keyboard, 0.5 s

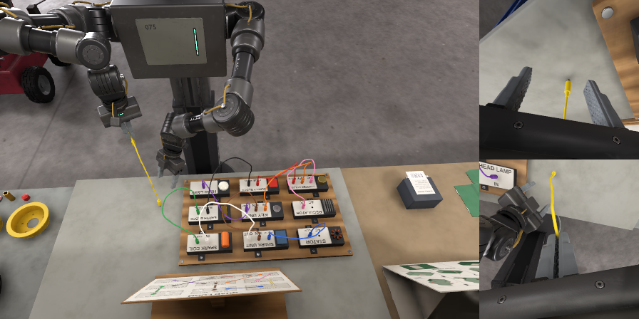R -354 684 639, 0 100 0, -88 0 -47, 3. L -289 960 646, -28 91 -32, 75 0 -66, 70. Base. Camera 1032, 0 79 62, 100 0 0

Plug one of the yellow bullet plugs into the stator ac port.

R> x3
